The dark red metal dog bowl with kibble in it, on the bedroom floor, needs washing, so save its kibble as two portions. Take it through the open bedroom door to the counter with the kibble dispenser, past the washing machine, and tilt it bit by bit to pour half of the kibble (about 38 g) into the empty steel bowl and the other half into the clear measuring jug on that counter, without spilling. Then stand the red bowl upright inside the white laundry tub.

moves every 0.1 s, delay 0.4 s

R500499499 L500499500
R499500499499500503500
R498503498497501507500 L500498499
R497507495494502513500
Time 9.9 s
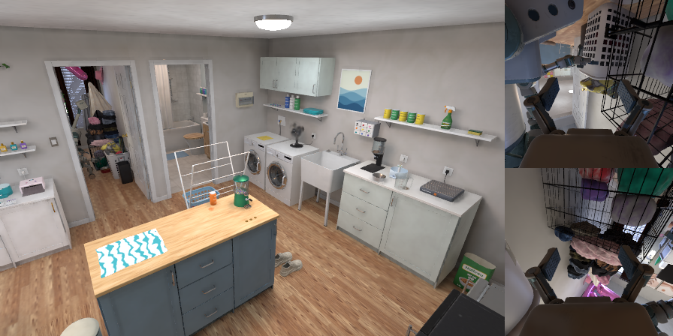C523 R000956999491507599402519490096e000914999 L000955999584529455546506589096e000881999

R497511493491504519500
R496514492490505523500
R495516492489506526500
R494516492488507526500
R494515491488507525500
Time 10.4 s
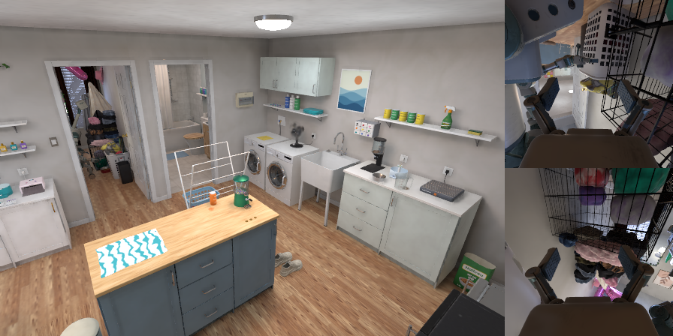C523 R000960999493514599400499493096e000913999 L000955999584528454546506589096e000881999

R494515491489508525500
R495515491488510525500
R495516491488511525500
R495515491489512524493
R495515491489513523500
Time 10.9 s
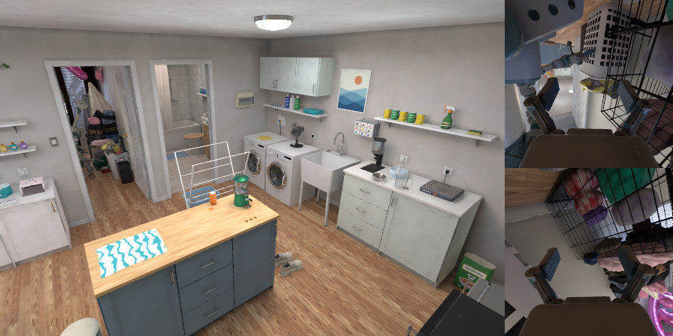C523 R000968999494530595411456508096e000911999 L000955999584528454546506589096e000881999

R495515492489514524466
R494516491489515524500
R494516491489516524460e522493496
R495515491489516523476e522493499
R495515491490517521495
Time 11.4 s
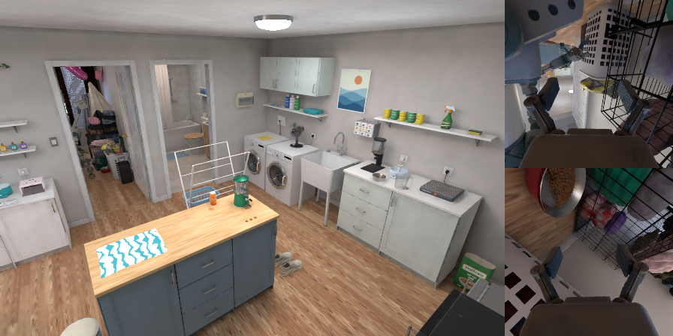C523 R000979999497549587450424541082e000907999 L000955999584528454546506589096e000881999

R495515491490518520500
R494516492489519521500
R495516492489520521500
R495516491490521519500
R495515491490522517500
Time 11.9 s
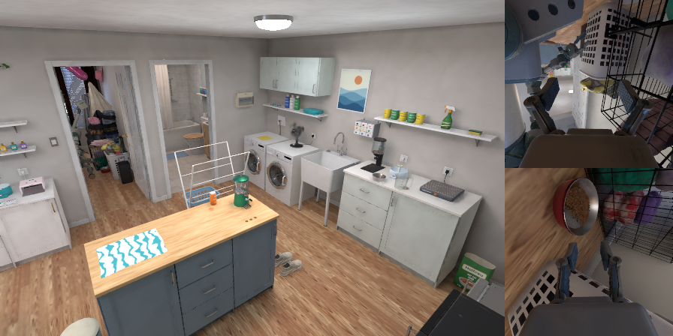C523 R000987999499563578495422563040e000904999 L000955999584528454546506589096e000881999

R495516491490522517500
R494516491490522517500
R495514492491522515500
R495511494492518511500
R497507496494513508500
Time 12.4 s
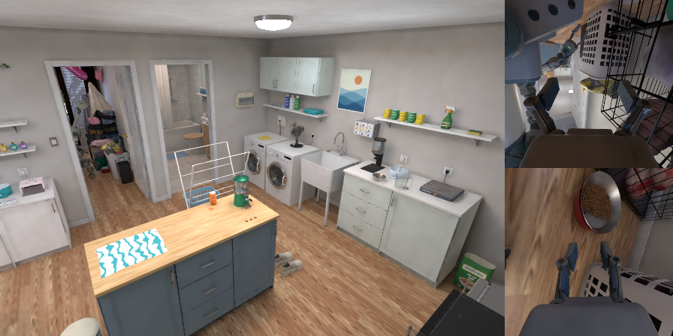C523 R000997999501578563551445566040e000910999 L000955999584528454546506589096e000881999

R498504497497508505500
hold
hold
hold
hold
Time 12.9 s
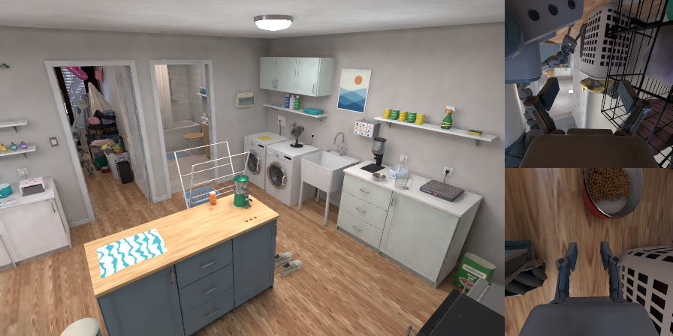C523 R000999999502585553578466552040e000913999 L000955999584528454546506589096e000881999

hold
R500497500
hold
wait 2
B500500505
B500500519
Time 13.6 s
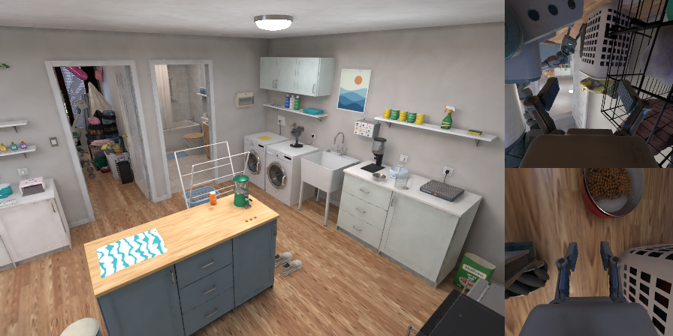C523 R000999999502585553578466552040e000913999 L000955999584528454546506589096e000881999

B500500537
B500500551
B500500559
B500500561
R500499500 B500500556
B500500545
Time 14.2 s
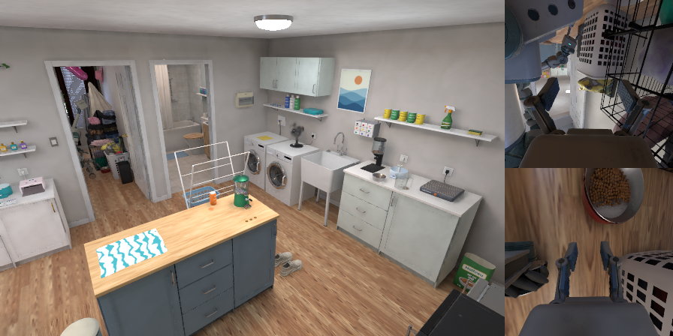C523 R000999999499585553575466557040e000913999 L000955999587529459541506591096e000881999

B500500530
R500499500500500500500
hold
hold
hold
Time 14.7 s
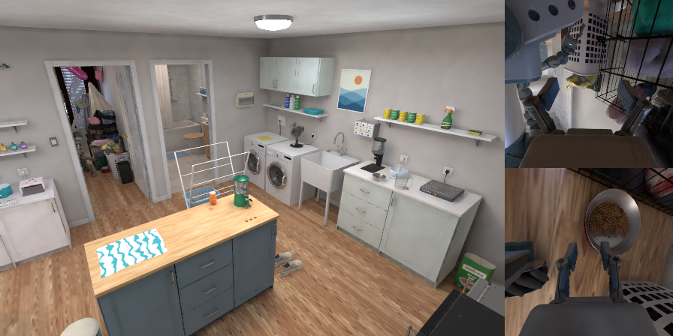C523 R000999999488585551562466571040e000913999 L000955999593528478521506598096e000881999

R500500500
R500505502
R499513505
R498524509
R498532512
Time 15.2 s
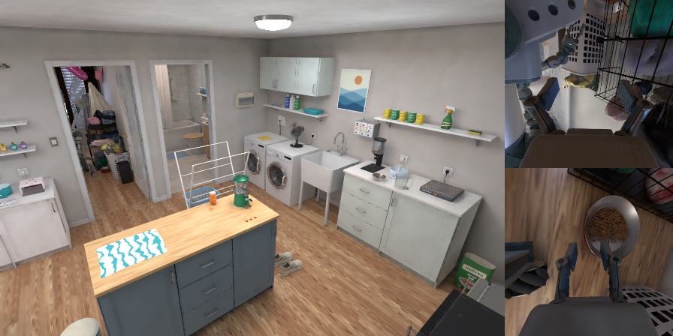C523 R000999999487585551560466572040e000913999 L000955999594528480519506598096e000881999

R498534514
R497532513500499499500
R497526512
R497520510
R498517509
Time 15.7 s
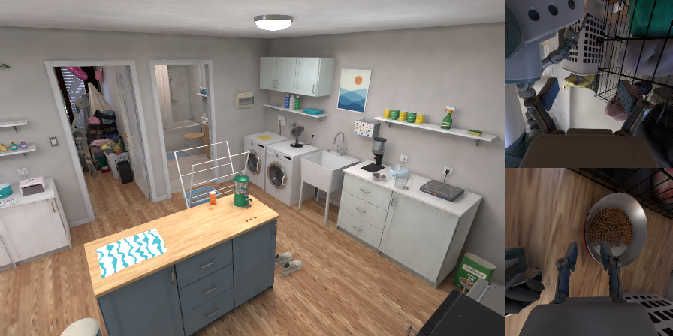C523 R000999999487585551560466572040e000916999 L000955999594529480519506598096e000881999

R498514509
R499510507
R499506504499500500500
R499502502
hold
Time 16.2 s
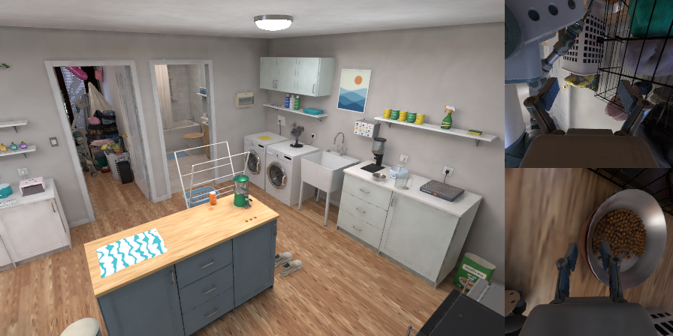C523 R000999999487585551560465572040e000917999 L000955999594529480519506598096e000881999

hold
R500499499500500500460
hold
R499498500
hold
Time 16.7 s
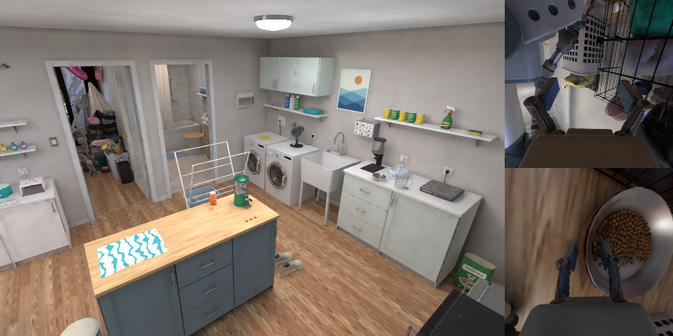C523 R000999999487585551560466573040e000916999 L000955999594528480519506598096e000881999

hold
hold
hold
R501495499
R501490499
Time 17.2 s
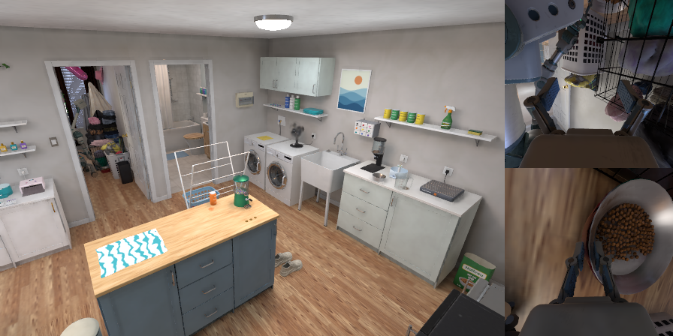C523 R000999999487585551560466573016e000916999 L000955999594528480519506598096e000881999

R500482500
R498475499
R494468495
R493463492
R492462490e488497460
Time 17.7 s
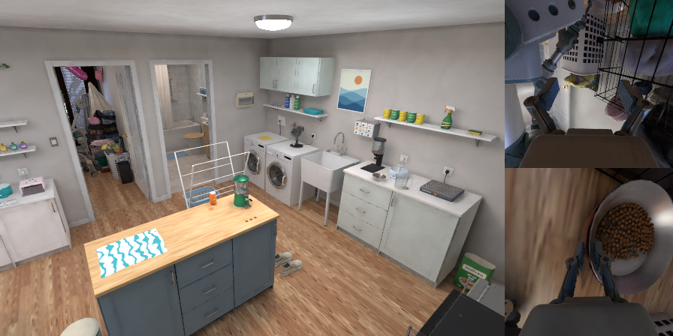C523 R000999999487586549560467573016e000917999 L000955999594528480519506598096e000881999

R492464491e490495466
R493473493
R496482496
R499490498
hold
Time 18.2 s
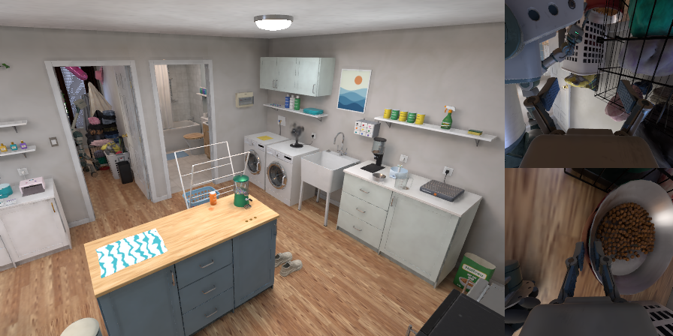C523 R000999999487586549560467573016e000916999 L000955999594528480519506598096e000881999

hold
hold
hold
hold
hold
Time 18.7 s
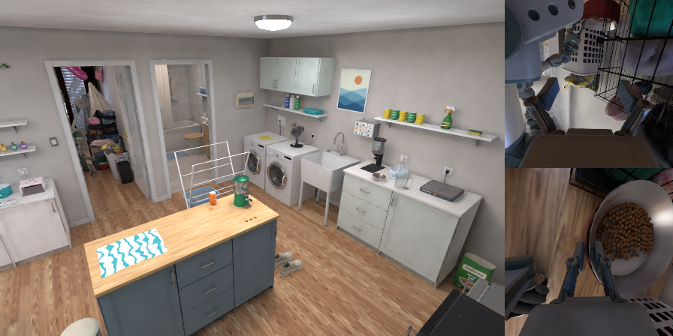C523 R000999999486586550560467573016e000915999 L000955999594528480519506598096e000881999

R500496501 L500498500
R500494501e496498501 L501495500
R501490501502500499500e493494501 L501491500e500496499
R501486502e492490502 L500488500e500493498
R501484501502501499500e493487502 L500485500501500499500e500491498
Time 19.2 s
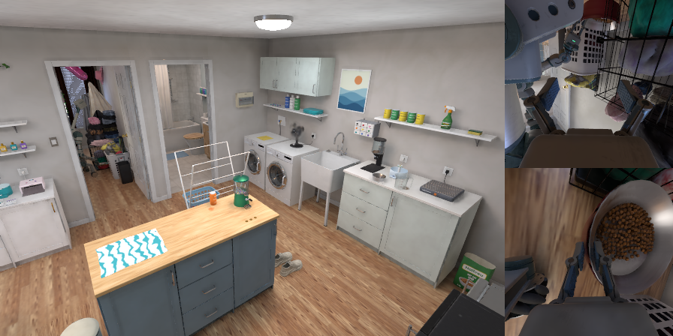C523 R000999999486586550559467573016e000915999 L000955999594528480519506598096e000881999

R501482500e494484502 L500483500e499488498
R501479500502500499500e494482502 L501480500e499486498
R500475500e494480501 L501477500e498483498
R500473500e493479500 L500474500e496481498
R501472501e494480500 L500473499e495480498
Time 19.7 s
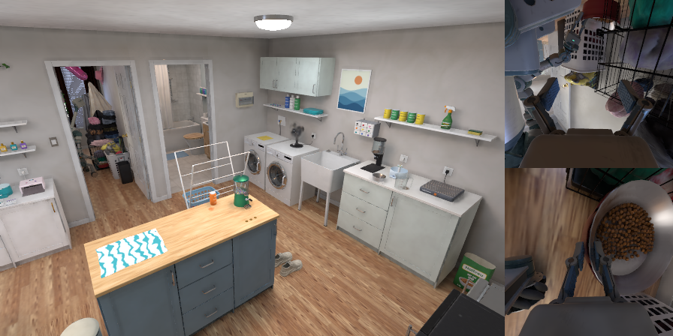C523 R000999999487585551560466572016e000909999 L000948999594528481519505598096e000877999

R500474500e495480500 L500475499e496482499
R500477500502500499500e497480501 L500478499e498483499
R500477499e498479500 L500478500e498483499
R500477499501500499500e498479501 L500477500e498483499
R500476500e498479502 L500477499e498482499
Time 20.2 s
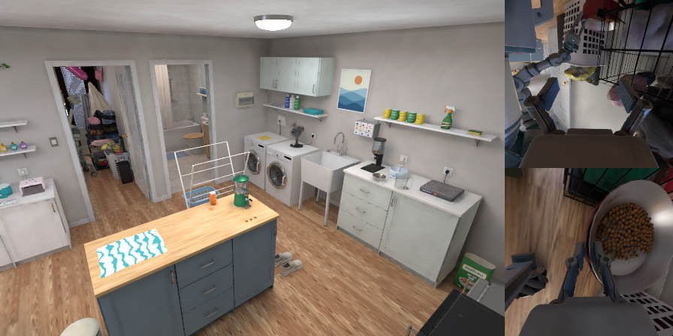C523 R000987999487585551560465572016e000898999 L000935999594528481519505598096e000866999

R500475499e497479500 L500476499e497481499
R500476499e498479500 L500477499e498482499
R499477500e498479501 L500478499e498482499
R499477500e498479501 L500477499e498482499
R500477499e499479501 L500478499e498482500
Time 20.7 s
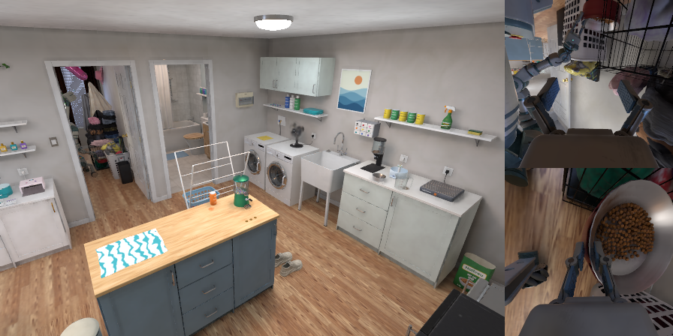C523 R000975999488585552559464572016e000886999 L000923999594528481519505598096e000856999

R500476499e499479500 L500477499e498482500
R500477499e499479500 L500478499e499482499
R500476499e498479500 L500477499e498481499
R500477498e498479500 L500478499e499481500
R499478498e499479501 L499479499e499482500
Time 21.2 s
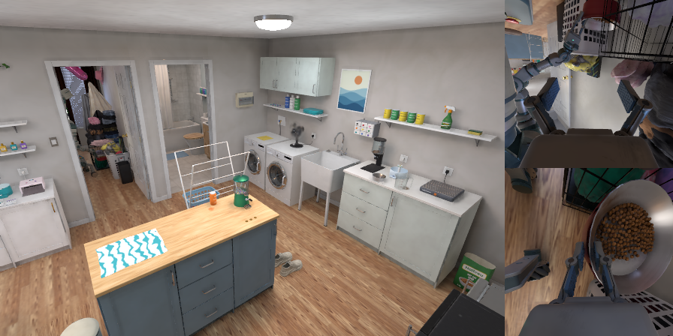C523 R000964999488585552559465572016e000877999 L000912999594528481519505598096e000848999

R499477499e499479501 L499478499e499481499
R500475500e499478500 L500476499e498480499
R500477499e500479501 L501477499e499481500
R500477498e499479500 L500478499e499481500
R500476499e499479500 L500477499e498480499
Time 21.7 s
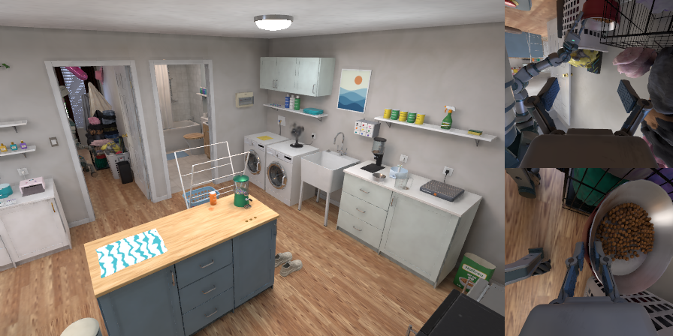C523 R000952999488585552559464572016e000862999 L000900999594528481519505598096e000835999

R499477499e499479501 L500478498e499480499
R499478498501500500500e499479501 L500478498e499480499
R500477499e499479501 L499478499e499480500
R500477499e500479500 L499478499e499480500
R499476499e499479499 L500477499e499480499
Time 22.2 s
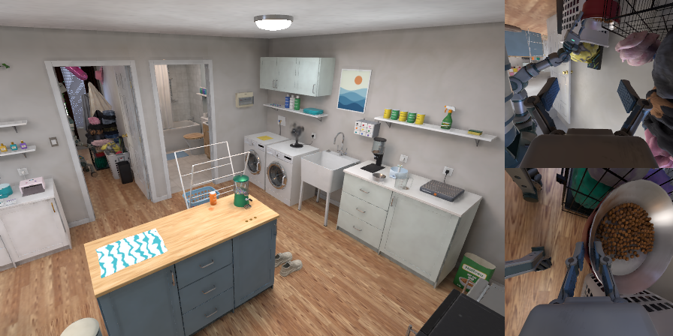C523 R000940999488585552559465572016e000850999 L000888999594528481519505598096e000824999

R500476499e499479500 L500477499e499480499
R500477499e499479500 L500478499500500501500e499480500
R499477498e500479500 L500478499e499480500
R499477498e499479500 L500477499e500480500
R500477499e499479501 L500477498e500480500
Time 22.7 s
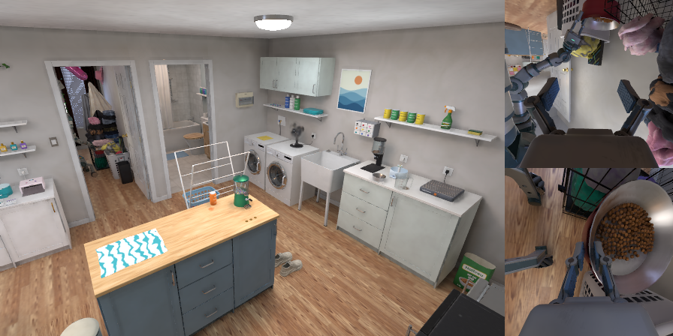C523 R000930999487585551560465572016e000841999 L000877999594528481519505598096e000815999

R500477499e500479501 L500478498e500480500
R500476499e500478500 L500478499e500479500
R500478498e500478501 L500479499e501480500
R500481498500500500500e501478503 L500481498e502481500
R500484499e501483503 L500485498e502485500
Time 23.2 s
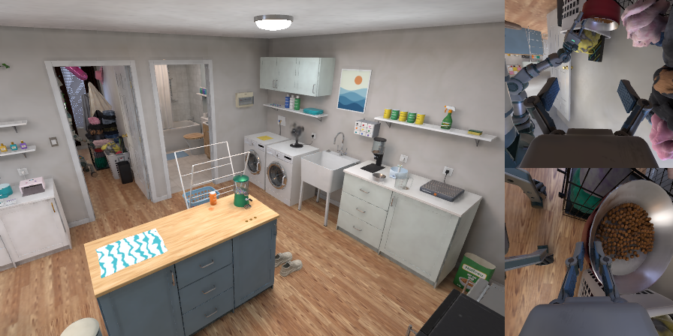C523 R000917999487585552560465572016e000826999 L000865999594529481519505598096e000801999

R500487500e500488501 L500488499499500500500e501489500
R500490499e499493500 L500491499e500493500
R500493499 L500493499e499496500
L500496499e499499500
Le499500500
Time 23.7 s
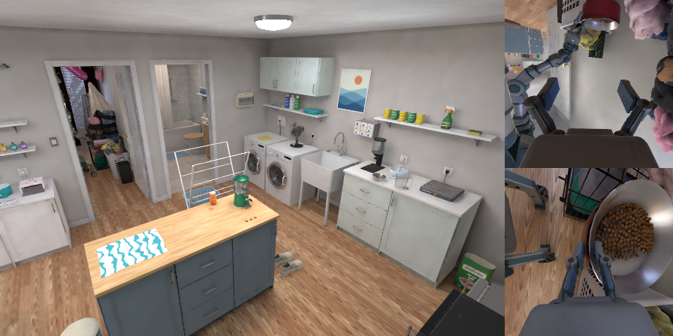C523 R000909999487585550560466573016e000817999 L000857999594529480519505598096e000793999

hold
hold
hold
R500493499e500495499 L500494499e500495500
R500485499e499487500 L500486499e500488500
R501477500502500499500e498481500 L500479499e500481500
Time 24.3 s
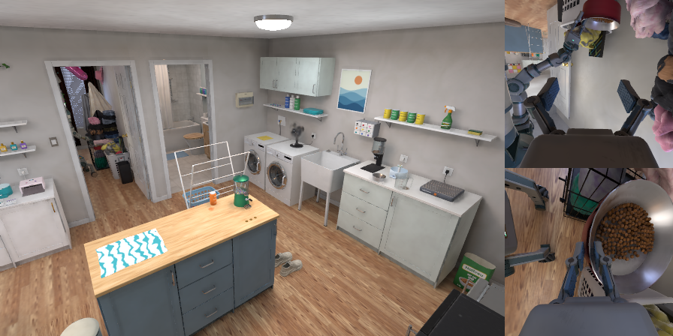C523 R000908999487585551560466573016e000815999 L000855999594528480519506598096e000791999

R500473499e498479498 L500474498e498477500
R500471499e498479496 L500472498e497476500
R500473499e498479498 L500474499e498477500
R500476499e499479500 L500477499e500479500
R500481499e501479503 L500482499e502481500
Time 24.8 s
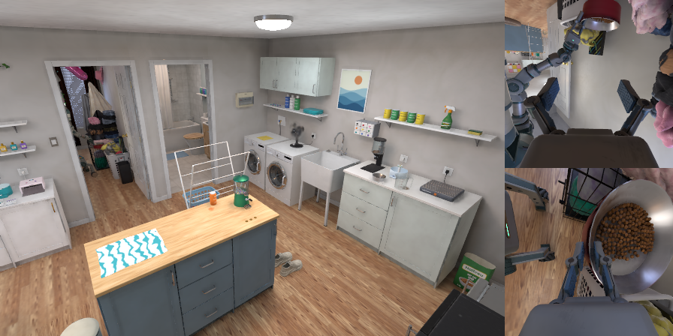C523 R000899999487585551560466572016e000808999 L000847999594528480519506598096e000783999

R500488499e501485504 L500489499e503488500
R500495499 Le502496500
hold
hold
hold
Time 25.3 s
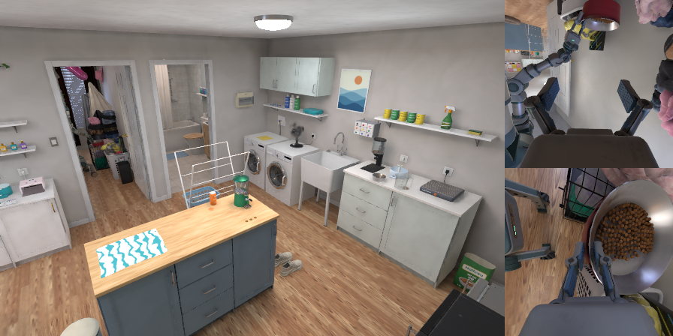C523 R000889999487585551560466572016e000796999 L000837999594528480519506598096e000773999

hold
R500496499 L501501498497498502500
L501505498492495503500
R500495498 L500509498486492505500
R501493498 L500512498481489508500
R501492498 L500514497477487509500
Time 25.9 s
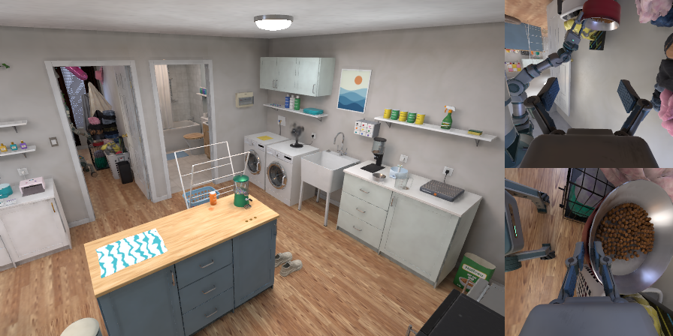C523 R000889999487585551560466572016e000796999 L000837999594528480519506598096e000773999

R501491499 L500516497476485510500
R501490498 L501517498476484510500
R501488498 L501516497476484509500
R501487497 L500516497477483507500
R501486497501501499500 L500515498478483507500
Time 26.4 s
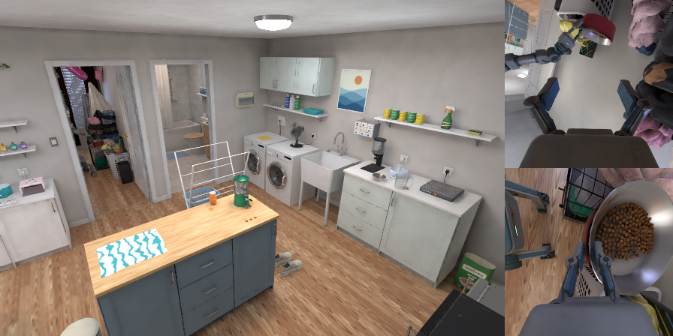C523 R000887999487585551560466572016e000797999 L000844999593536487497541591096e000772999

R501485497 L501515498478483507500
R501485497 L501516498478482506500
R502485498 L500517497477481506500
R502485498502501500500 L500516497477480505500
R501485497 L500515498479480505500
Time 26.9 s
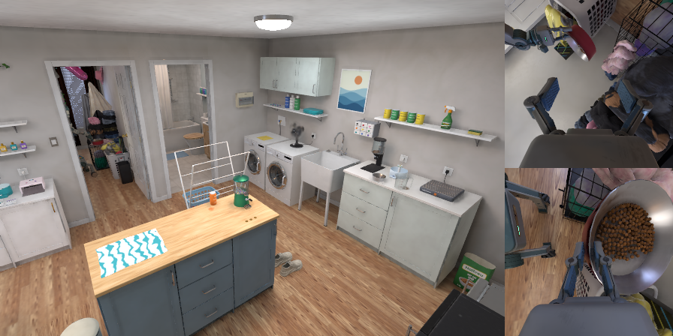C523 R000881999488585551560466572016e000797999 L000854999588547497464573558096e000772999

R501486497 L500515497480481504500
R501487498 L500516497480480503500
R501488498501500499500 L501516497480478503500
R501488497501501499500 L501516497480477503500
R501487496 L500516497481477502500
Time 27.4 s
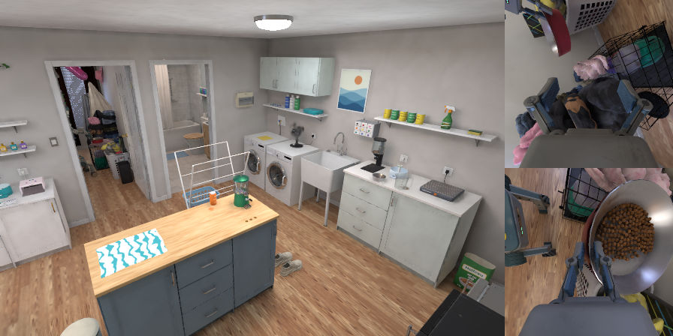C523 R000874999488585551561466571016e000796999 L000864999582556506443582506096e000774999

R502487495 L500515497482478501500
R503489494501501500500 L500515497482478501500
R503490494 L501516498482477501500
R504491493501501499500 L501516497483476500500
R505492491 L500516497483475499500
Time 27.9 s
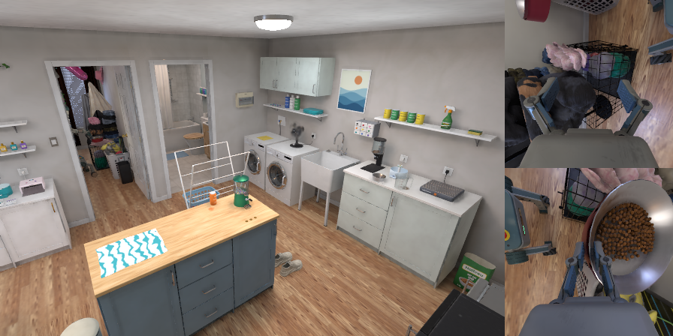C523 R000869999489585551562465571016e000796999 L000873999575564516447573456096e000776999

R505494490501501499500 L500516497484475499500
R505495490501502500500 L500516498485476499500
R505496489501502500500 L500515497486476498500
R505496490501502499500 L500515497486475497500
R505496491 L500516496486474497500
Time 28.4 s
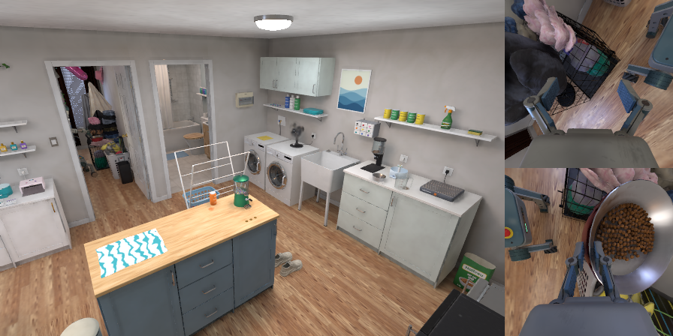C523 R000864999490585551563466570016e000796999 L000883999565571525481548414096e000782999

R504497491501501499500 L501516497487473497500
R503498492 L500517497487472496500
R502498494 L500515497488474496500
R502497496501501499500 L500513497490477496500
R502497497 L500510498493482497500
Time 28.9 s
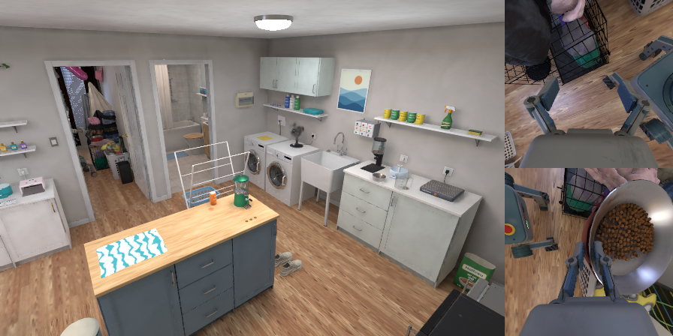C523 R000863999492586551565466568016e000795999 L000892999556576533523524406096e000787999

L500506498496488499500
R500498498 L500502499498494500500
L500500499
hold
hold
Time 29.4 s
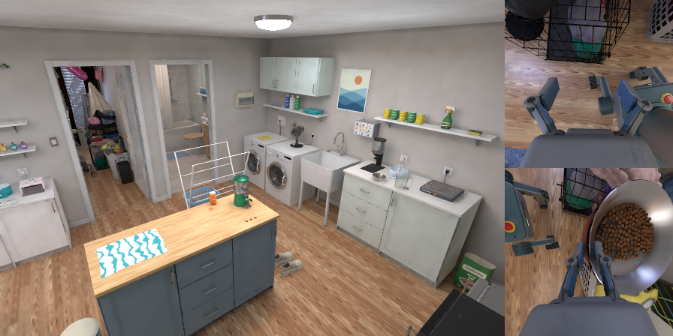C523 R000863999493586551566466567016e000795999 L000901999545580540565501424096e000791999

hold
hold
L499498500
hold
L499498499
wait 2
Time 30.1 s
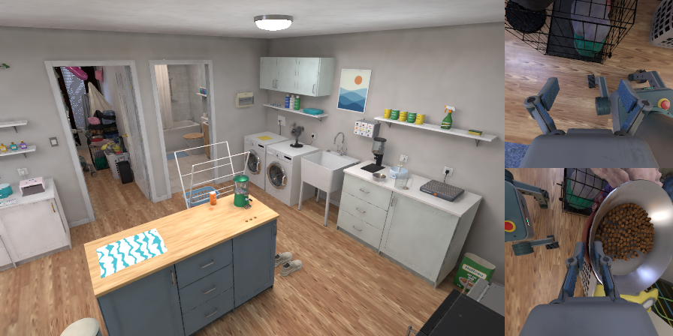C523 R000863999493586551566466567016e000795999 L000901999543581540568501426096e000791999

hold
B500498499
B501493495
B503486489
B505479482
R504499497502500500500 B506472476
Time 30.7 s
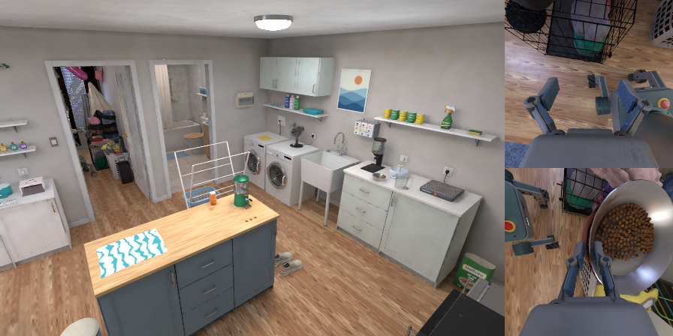C523 R000863999493586551566466567016e000795999 L000901999543581540567501426096e000791999

B507465470
R502498497 B508458465
B509453460
B510448455
B510444451
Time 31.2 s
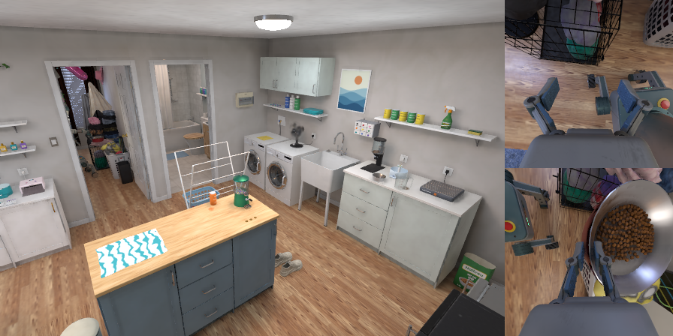C523 R000863999496586552570466563016e000794999 L000902999546581537563500422096e000791999

B511440448
B512436445
B512433443
B512432442
B512431441
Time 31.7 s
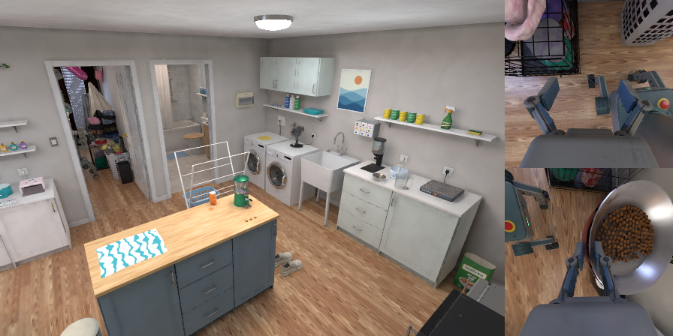C523 R000863999505585552580466550016e000794999 L000901999551581529549500413096e000791999

B512430440
B512430440
B511432442
B511435444
B511438447
